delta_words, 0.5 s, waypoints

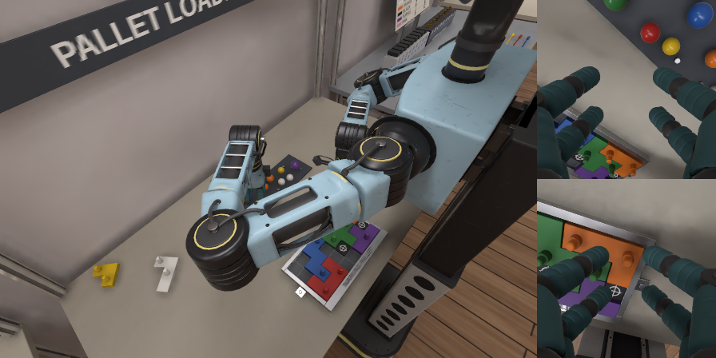R 164 680 506, -1 100 -3, 41 3 91, 25, tips 19 -21 131, 19 21 131, -19 21 131, -19 -20 131. L -87 641 483, 0 100 0, 2 0 100, 40, tips 19 28 131, 19 -28 131, -19 -28 131, -19 28 131. Base. Camera 1651, -6 76 65, 100 8 0

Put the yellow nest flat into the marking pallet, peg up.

R right 1 up 4 tipaway 0 open 1t500500500i500500500m500500500r500500500 L away 1 tipaway 0 close 1t500500500i500500500m500499501r500501501 B500502500
